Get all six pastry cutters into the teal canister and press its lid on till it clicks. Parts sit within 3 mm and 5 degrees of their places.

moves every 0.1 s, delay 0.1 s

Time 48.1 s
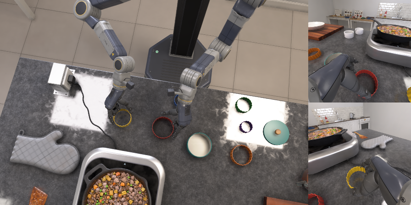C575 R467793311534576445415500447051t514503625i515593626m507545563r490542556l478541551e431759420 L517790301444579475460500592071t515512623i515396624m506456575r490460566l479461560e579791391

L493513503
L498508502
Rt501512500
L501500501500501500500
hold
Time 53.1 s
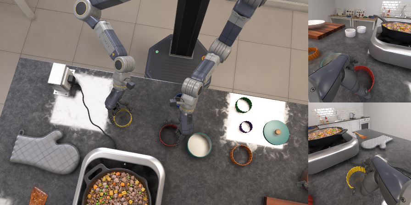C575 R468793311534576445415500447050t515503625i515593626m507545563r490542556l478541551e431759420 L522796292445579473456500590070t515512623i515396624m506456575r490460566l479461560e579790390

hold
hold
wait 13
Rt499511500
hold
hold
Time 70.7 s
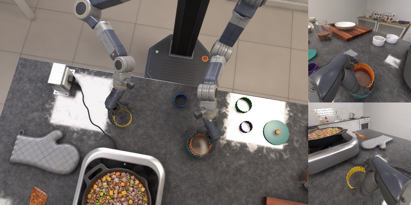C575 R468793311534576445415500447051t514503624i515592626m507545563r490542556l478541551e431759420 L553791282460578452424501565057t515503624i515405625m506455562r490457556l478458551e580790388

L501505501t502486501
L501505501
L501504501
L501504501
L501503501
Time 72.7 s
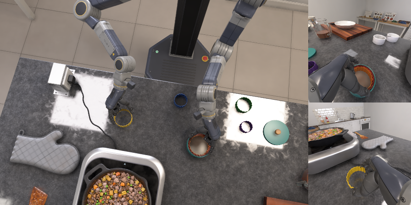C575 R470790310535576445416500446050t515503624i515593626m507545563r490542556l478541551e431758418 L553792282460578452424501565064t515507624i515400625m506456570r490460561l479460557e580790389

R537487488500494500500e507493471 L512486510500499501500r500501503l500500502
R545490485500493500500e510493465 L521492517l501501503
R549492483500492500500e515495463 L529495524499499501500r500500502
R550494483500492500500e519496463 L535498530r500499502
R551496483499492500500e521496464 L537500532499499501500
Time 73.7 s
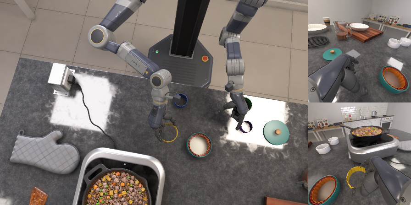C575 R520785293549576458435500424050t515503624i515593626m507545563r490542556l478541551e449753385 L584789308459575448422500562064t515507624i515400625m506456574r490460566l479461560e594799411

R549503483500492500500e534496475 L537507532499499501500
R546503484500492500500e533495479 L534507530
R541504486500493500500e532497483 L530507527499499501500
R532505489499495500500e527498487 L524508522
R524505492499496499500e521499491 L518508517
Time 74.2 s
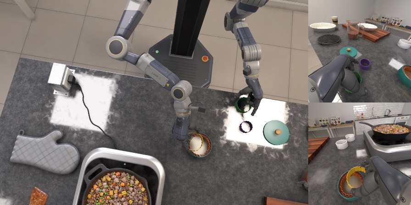C575 R546788284555576466447500415050t515503624i515593626m507545563r490542556l478541551e468751372 L603793324458573446421500561064t515507624i515400625m506456574r490460566l479461560e601799433

R514505495e514500495 L511506511
R506504498500499500500 L505504506
R502502500 L501503502
L500501501
hold
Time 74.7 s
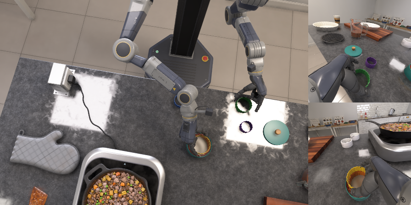C575 R552790282556576467449500414050t515503624i515593626m507545563r490542556l478541551e474750370 L607796328458573446421500561064t515507624i515400625m506456574r490460566l479461560e602797442

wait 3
R499500501 L498500501
R498500501
hold
L499499501
hold
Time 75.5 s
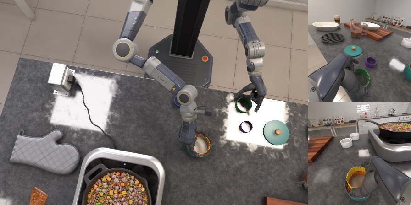C575 R551790281556576467449500414050t515503624i515593626m507545563r490542556l478541551e474750370 L606796328458573446421500561064t515507624i515400625m506456574r490460566l479461560e602797442

hold
Rt501511501i500488501 L500500502
R500500502 L500502502
R500502503 L499504501
R500504503 L499505501
R500505502 L500504502
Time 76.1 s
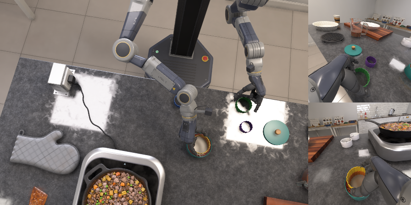C575 R552791282556576467449500414051t515503625i515592626m507545563r490542556l478541551e474751370 L606797328458573446421500561064t515507624i515400625m506456574r490460566l479461560e603796442

R500504501 L500504502
R500503501 L499505501
R500503501 L499505501
R500504501 L500505501
R500504501 L500505501
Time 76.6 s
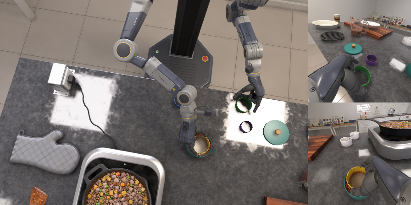C575 R552794282556576467449500414051t515503625i515592626m507545563r490542556l478541551e474752370 L606800328458573446421500561064t515507624i515400625m506456574r490460566l479461560e603796444

R499503501 L500504501
R499502501
hold
R500499502
hold
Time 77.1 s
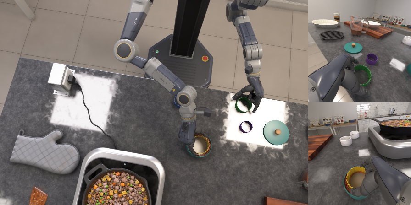C575 R552795282556576467449500414051t515503625i515592626m507545563r490542556l478541551e475753371 L606802328458573446421500561064t515507624i515400625m506456574r490460566l479461560e603795445

Rt500508500i500492501 Lt500494500i500506500
Rt500502500i500498500 Lt500487500i500513500
Rt500499500i500501500 Lt500487500i500512500
Rt500498500i500502500 Lt500488500i500511500
Rt500498500i500502500 Lt500497500i500503500
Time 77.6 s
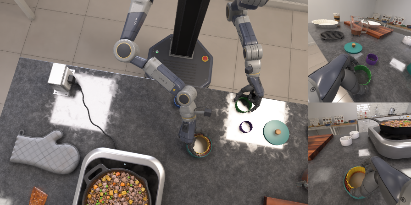C575 R552795282556576467449500414053t515502625i515594626m507545563r490542556l478541551e475753371 L606802328458573446421500561046t515495624i515412625m506456574r490460566l479461560e603795445

Lt500493500i500508500m500500498r500500498l500500498
Rt500498500m500499502r500499502l500499501 Lt501487500i501513500m500500497r500500497
Rt500497500m500499506r500499504l500499503 Lt501486500i501514500m500500497l501500497
R499497501l501498504 Lt500485500i501514500m500500497r500500497
R499489501m500500506r500499506l501499505 Lm500500497r500500497l501499497
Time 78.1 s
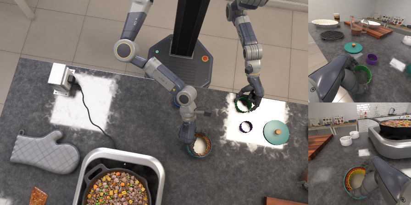C575 R552795282556576467449500414057t515498625i514595626m507544568r490541559l478540553e475753371 L606802328458573446421500561043t515493624i515413626m506456571r490460563l479461557e603795445

R499481503t500499500i501501500m500500506l500499503e496490497 L498498501m500500497
R497482510r500500504 L495491498t501486499m500500497r500500497l500500498
R493487519i500501500r500500502l500500502 L490483492m500500497r500500497l500500498
R488492531500501499500r500500502 L481480484
R484497542499502499500m500500501e472510517 L472480478m500500497r500499498l500499498
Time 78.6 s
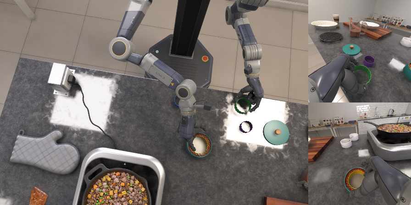C575 R549788288556576467449500414058t515497625i515597626m507544573r490541564l478539557e470751371 L603797326458573446421500561043t515493624i515413626m506456567r491460559l479460554e603797441

R482501548r500500502l500500502e470512521 L466482473
R482504551500501499500e472515525 L463485470500501499500
R482506552500502499500e474517528 L462487469m500499498r499499499l500499499
R482508552e476517530 L461489468499501500500
R484510548500501500500e479515529 L461492468
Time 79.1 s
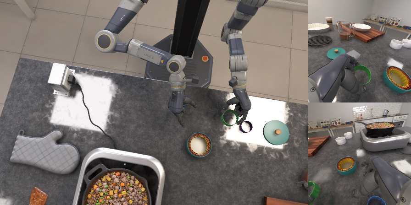C575 R539789314556574463446500416058t515497625i515597626m507544574r490541566l478539559e455758384 L584789309458574447421500562043t515493624i515413626m506456563r490459557l479459552e597800417

R486510541500501499500e483513528 L462494468r500499499l500499499
R489511532500501499500e487510523 L462495468500501500500
R492510524 L462497469
R496508514 L466500471
R499505507 L470503475
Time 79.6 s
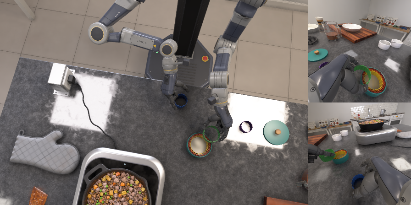C575 R532795333556574462444500417058t515497625i515597626m507544574r490541566l478539560e445766399 L560786289458574447422500563043t515493624i515413626m506455563r490458556l478458551e585793394

L478506481500501501500
L485508487
L493507494
L498505499499500500500
hold
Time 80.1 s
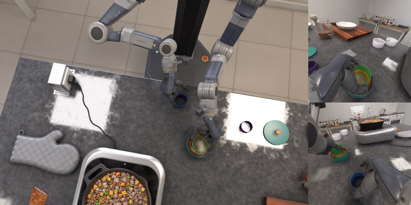C575 R532795333556574462444500417058t515497625i515597626m507544574r490541566l478539560e445766399 L553790282457573448423500563043t515493624i515413626m506455563r490458556l478458551e582791390

hold
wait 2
R501500501
L502499501
R501500501
hold
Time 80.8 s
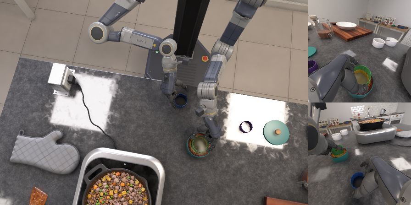C575 R532796333556574462444500417058t515497625i515597626m507544574r490541566l478539560e445766399 L553790282457573447423500563043t515493624i515413626m506455563r490458556l478458551e582791390

hold
R501500501
R501502501 L500501501
R501504501 L500502500
R500504501 L501504501
R500504501 L501505501
R500505501500501501500 L501505501
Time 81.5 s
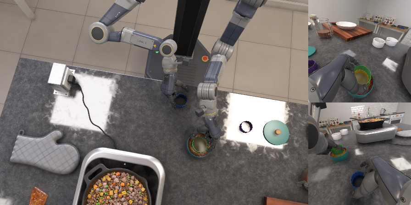C575 R533797333556574462444500417058t515497625i515597626m507544574r490541566l478539560e445767400 L553792282457573447423500564043t515493624i515413626m506455563r490458556l478458551e582791391

R501505501 L501504501
R501505501 L501505501
R501505501 L500505501
R500505501 L500504501
R500504501 L501504501
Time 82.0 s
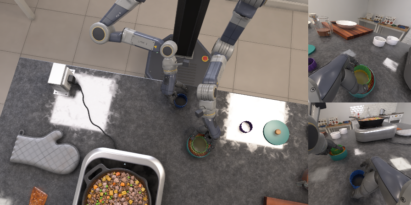C575 R533800333555574462444500417058t515497625i515597626m507544574r490541566l478539560e446768401 L553795282457573447423500563043t515493624i515413626m506455563r490458556l478458551e583792392

R500503501e499498499 L501503501
hold
hold
hold
Rt500508500i500492500 Lt500493500i500507500
Rt500511500i500489500 Lt501500500i500501500
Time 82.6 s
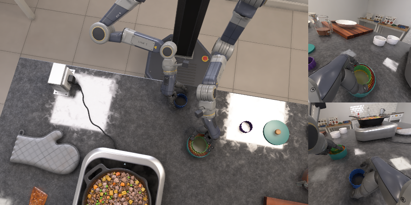C575 R532802333555574462444500417058t515497625i515597626m507544574r490541566l478539560e446768401 L553796282457573447423500563043t515493624i515413626m506455563r490458556l478458551e583792392

Rt500511500i500489500 Lt500502500i500498500
Rt500510500i500490500 Lt500502500i500497500
Rt500510500i500490500
Rt500503500i500497500m500500499r500500499 Lt500501500
Rt500507500i501493500m500500497r500500497l501500498 Lt500501500m500501504r500501502l500501501
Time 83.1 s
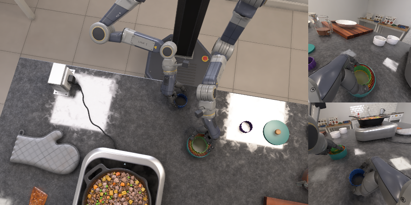C575 R532802333555574462444500417038t515510625i515583626m507544574r490541566l478539560e446768401 L553796282457573447423500563047t515495624i515410626m506455563r490458556l478458551e583792392

R501500501t501511499i502489499 Lm500501506r500502506l501502504
Rm500500497r500500497l501501497 L501495501m500500507l501503505
Rt501513499i501487499m500500497r500500497 L501485501m500500506l500501504
Rm500500497l501500498 L504481502m500500505r500500502
Rm500500497r500500497l500500498 L510484505m500500504r500500502l500500502
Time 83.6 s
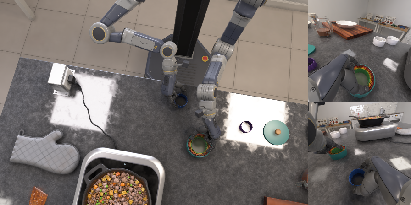C575 R533802333555574462444500417037t515511625i516582626m507544570r490541563l479540557e446768401 L553793282457573447423500563048t515496624i515410626m506456570r490460562l479460556e582792391

R501495499m500500497r500500497l500500498 L520489508r500500502
R503487495 L531494512r500500502
R506481487t501514499m500500497r500501497l500501498 L539497516500499500500r500500502l500500502
R510479476e510488477 L543499517r500500502
R513480467m500500497l500501498e514485471 L545502517
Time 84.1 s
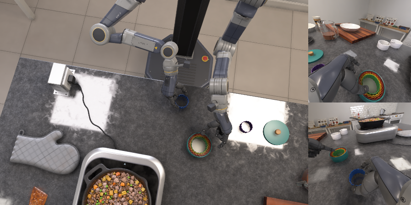C575 R534797330555574462444500417037t515511625i515582626m507544566r490541559l479540554e447767397 L566788287457573447422500563048t515496624i515410626m506456574r490460565l478460558e586794395

R515482461m500501498r499501498l500501498e518485470 L545504517
R516484458e520485471 L544505518501499500500l501501501
R516487457e522485473 L544505518
R516490457e524486475 L542506517
R516493457e526486477 L538507516
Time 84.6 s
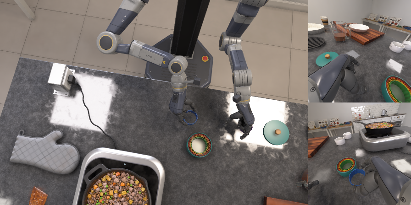C575 R542788308555574462444500417037t515511625i515582626m507545563r490542556l478542551e458758381 L591790296458574447422500562048t515496624i515410626m506456574r490460566l479461560e594798406

R515496458e526488480 L531508513
R514500461e526490483 L523508510500499500500
R511504469e523494488 L516507507
R507507478e518498493 L508505504
R503509486e512500496 L503503502
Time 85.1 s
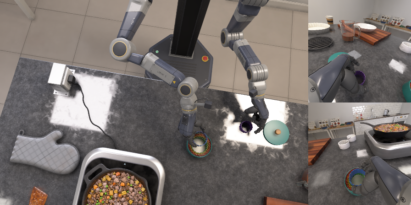C575 R551787286555574463444500417037t515511625i515582626m507545563r490542556l478542551e472752371 L606795302458574447421500562048t515496624i515410626m506456574r490460566l479461560e597799413

R501507494
R499504499
R499502502
hold
hold
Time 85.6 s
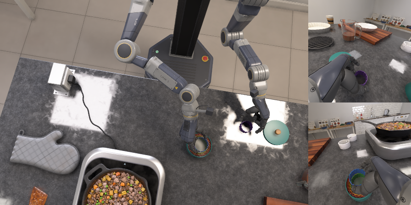C575 R552790281555574462444500417037t515511625i515582626m507545563r490542556l478542551e475753370 L607796303458574447421500561048t515496624i515410626m506456574r490460566l479461560e597800413

hold
hold
hold
L498499502
hold
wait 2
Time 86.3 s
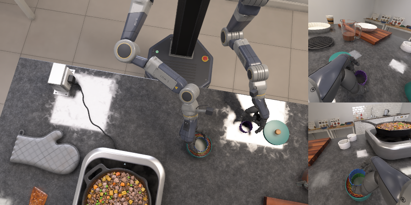C575 R552791282555574462444500417037t515511625i515582626m507545563r490542556l478542551e475753370 L607796303458574447421500561048t515496624i515410626m506456574r490460566l479461560e597800414

R499500501 L499501501
R498501502 L499503501
R498502502 L500504501
R499504501 L500504501
R499505501 L500503501
R500505502 L499504502
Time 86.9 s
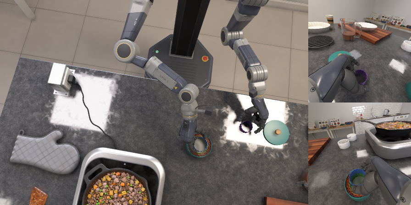C575 R551792282555574462444500417037t515511625i515582626m507545563r490542556l478542551e475753371 L607798303458574447421500561048t515496624i515410626m506456574r490460566l479461560e597800415

R499504501 L499505502
R500504501 L500505501
R500505501 L500504501
R500505501 L500504501
R500504502 L499504501
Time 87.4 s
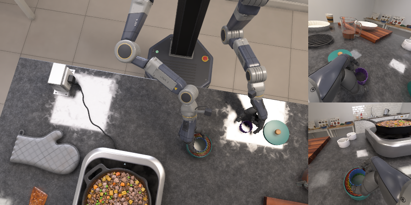C575 R551795282555574462444500417037t515511625i515582626m507545563r490542556l478542551e476755371 L607800303458574447421500561048t515496624i515410626m506456574r490460566l479461560e597800416

R500502502 L499503501
hold
hold
Rt501511499i500489499r500501500 Lt499496500i500503500
Rt500504500i500496500 Lt499488500i500511500
Rt500499500i500501500r500499500 Lt500488500i500511500
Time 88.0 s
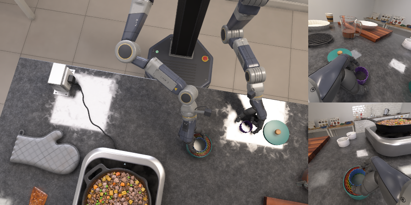C575 R551796282555574462444500417038t515511625i515582626m507545563r490542556l478542551e476756371 L607802303458574447421500561047t515496624i515410626m506456574r490460566l479461560e597800417

Rt500498500i501502500r500499500 Lt500489500i500511500
Rt500498500i500502500 Lt500501500i500501500
Rt500498500 Lt501497500i501505500m500500499r500500499l500500499
Rt500499500i500501500 Lt501491499i501510499m500500497r500500497l500500497
Ri500501500m500499503r500499502l500499502 Lt501488498i501513498l501500497
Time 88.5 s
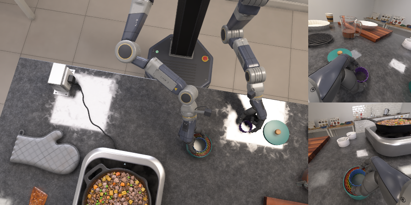C575 R551796282555574462444500417041t515508625i515585626m507545563r490542556l478542551e476756371 L607802303458574447421500561033t515486624i515420626m506456574r490460566l479461560e597800417

R500498501m500499507r500499503l500499503 L500498501i501511498m500500497r500500497
R500491501m500498507r500499507l500499503 L496491500t500486498i501514498m500500497r500500497l501499497
R499482502m500500506l501498505e497490497 L491483498m500500497
R496480505m500500505l500499503 L480480494m500500497r500500497
R491481508499501499500r500501503l500500503 L469479489499501499500m500500497r500500497l500500498
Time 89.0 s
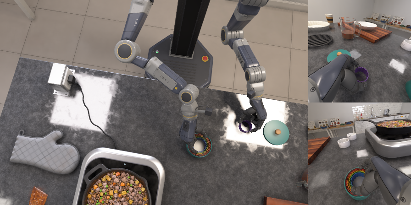C575 R551792282555574462444500417042t515508625i515586626m507543570r490540562l478540555e475754371 L605798302458574447421500561030t515485624i515423625m506456569r490460561l479460555e597799415

R483483514498503498500r500500502l500500502 L460480486
R476484522498504497500r500500502l501499503e473504513 L455483484500501500500m500500497r500499497l500500498
R471485527497504496500l501499502e468506518 L454486484
R468486530497504496500e467509523 L453489484500501500500
R466488531497505496500e468511527 L453491483m500499498r499499499l500499499
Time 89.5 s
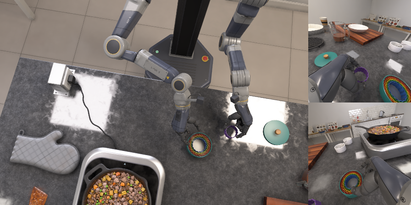C575 R541783291556570456439499421042t515508625i515586626m507543574r490540566l479539559e463755376 L584789294458574447422500562030t515485624i515423625m506456565r491459558l479460553e592797402

R466489531497505496500e470512530 L453494483500501500500
R467490532497505496500e472512532 L457498485
R467490532497505496500e474511534 L462501487r500498499l500499499
R470491529497504497500e477510534 L471505490
R473491526497504497500e482508531 L479508493
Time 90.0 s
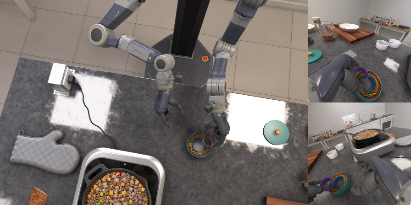C575 R522777307557563447432500427042t515508625i515586626m507543574r490540566l479539560e446761393 L559787284458574448423500563031t515485624i515423625m506455563r490458557l478459552e584792391

R479491521498503498500 L489508496
R485492515499502498500 L496506499
R492494509 L500503500500501500500
R497495505
R499496502
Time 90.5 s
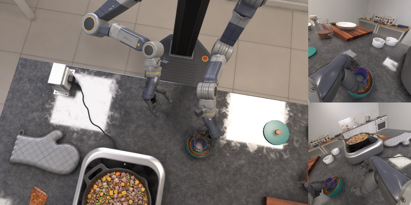C575 R511772317556559442428500431042t515508625i515586626m507543574r490540566l479539560e439764406 L552790282457574448423500564031t515485624i515423625m506455563r490457556l478458551e582791390

hold
hold
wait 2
R502499501 L502499501
R502499500
R502500500499501500500 L502500501
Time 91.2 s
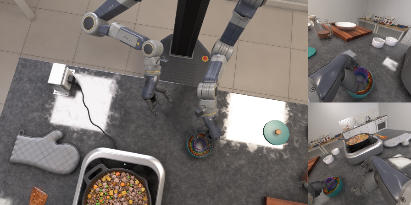C575 R511771317556559442428500430042t515508625i515586626m507543574r490540566l479539560e439763406 L553790282457574448423500564031t515485624i515423625m506455563r490457556l478458551e582791390

R501500501
R501499501500500500500
hold
hold
L500501500
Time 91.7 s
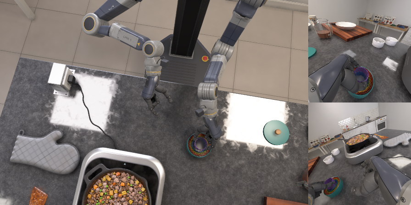C575 R511771317556558441428500431042t515508625i515586626m507543574r490540566l479539560e439764406 L553791282457574448423500564031t515485624i515423625m506455563r490457556l478458551e582791390

L500503500
L501504501
L501505501
L501504501
L501504501
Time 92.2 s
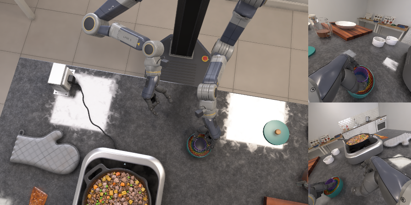C575 R511771317556558441428500431042t515508625i515586626m507543574r490540566l479539560e439764406 L553793282457574448423500564031t515485624i515423625m506455563r490457556l478458551e582791390

L501504501
L501505501
L501505501
L501504501
L501502501
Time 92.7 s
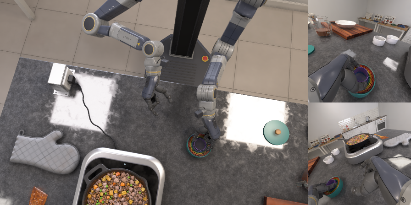C575 R511771317556558441428500431042t515508625i515586626m507543574r490540566l479539560e439764406 L553796282457574448423500564031t515485624i515423625m506455563r490457556l478458551e583792391

hold
L500500501
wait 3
Lt501492499i501508499
Lt500499500i500501500
Lt500501500i500499500
Lt500502500i500498500
Lt500503500i500497500
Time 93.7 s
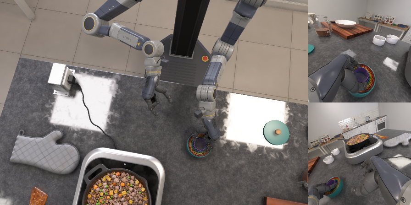C575 R511771317556558441428500431042t515508625i515586626m507543574r490540566l479539560e439764406 L553796282457574448423500564033t515486624i514421625m506455563r490457556l478458551e583792392

Li500498500
Lt500501500i500498500m500500501r500500501l500500501
Lm500501505r500502504l500500503
L501496501m500502507r500501503l500501503
L501487501m500502508r500502506l501502505
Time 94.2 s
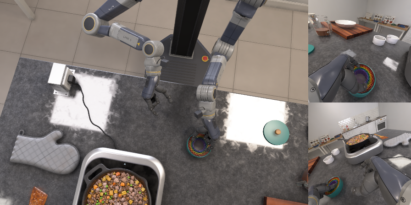C575 R511771317556558441428500431042t515508625i515586626m507543574r490540566l479539560e439764406 L553796282457574448423500564036t515488624i514418625m506455564r490458557l478458552e583792392

L504481501m500500506r500501505l500501503
L512483503499499501500m500500504r500500504l500500503
L523488505499498501500m500499503r500500502l500500502
L535493507499497501500r500500502
L544496509499497501500m500500501
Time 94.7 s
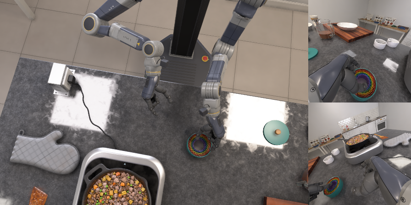C575 R511771317556558441428500431042t515508625i515586626m507543574r490540566l479539560e439764406 L558789282457573447422500563036t515488624i514418625m506457573r490459564l478460557e583792391

L549497510498497501500r500500502l500500501
L553499510498496501500
L553500510499496501500
L553501510499496501500
L553502510498496501500l501501501
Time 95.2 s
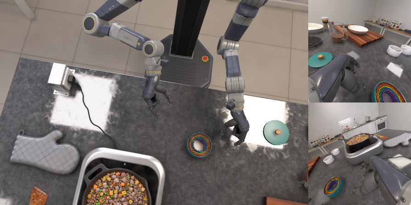C575 R511771317556558441428500431042t515508625i515586626m507543574r490540566l479539560e439764406 L585788287460571442418500558036t515488624i514418625m506457574r490459566l478460559e591796398

L553503511498496501500
L552503511498496501500
L552504510498496502500
L552505510498496502500
L551506510498496501500
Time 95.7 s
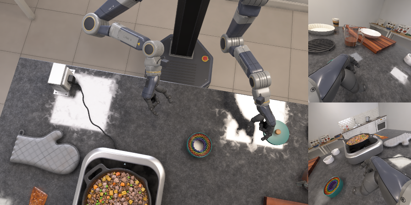C575 R511771317556558441428500431042t515508625i515586626m507543574r490540566l479539560e439764406 L614790293462568437414500551036t515488624i514418625m506457574r490459566l479461560e596798404

L547507510499496500500
L540507509499497501500
L530505506499497501500
L521505505
L512505503499499500500
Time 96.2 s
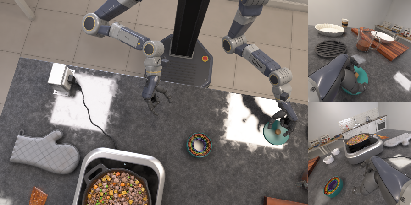C575 R512771317556559441428500431042t515508625i515586626m507543574r490540566l479539560e439764406 L638793297465566433411499546036t515488624i514418625m506457574r490459566l479461560e599798404

L506503502
hold
L500500501
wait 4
L499499501
hold
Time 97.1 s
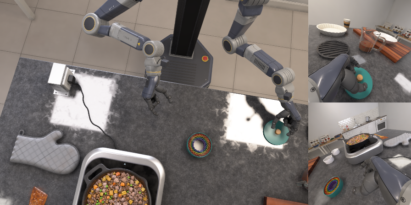C575 R512771317556559441428500431042t515508625i515586626m507543574r490540566l479539560e439764406 L642795297466565432411500545036t515488624i514418625m506457574r490459566l479461560e599798404

hold
hold
L500503501t500495500i500505500
L500507501
L500508501501500499500t500495500i500505500
